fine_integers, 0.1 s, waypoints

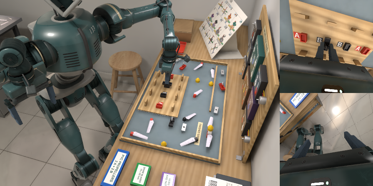R 280 -302 1059, 0 0 -100, 4 -100 0, 110. L 318 328 834, -1 0 -100, 43 -90 0, 16. Base. Camera 910 -468 1589, -54 54 -65, 73 69 -3
28023,-30199,105934,31403,652,12,11000,31794,32834,83395,-30621,-6980,172,1575,0,0,0

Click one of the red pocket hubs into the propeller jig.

28075,-30229,105930,31420,577,-8,11000,31106,33559,86395,-30624,-6961,147,1575,-25,5,4
